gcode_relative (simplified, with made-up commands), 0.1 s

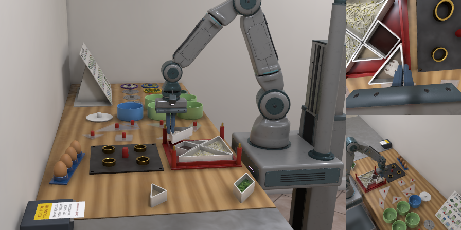R 437 -34 78, 0 0 -100, 100 0 0, 3. Base. Camera 672 1470 609, -15 -94 -30, -99 15 2

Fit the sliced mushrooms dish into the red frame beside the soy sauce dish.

G91 G1 X0.0 Y0.5 Z-1.6 A0.0 B0.0 C0.0 S0.4
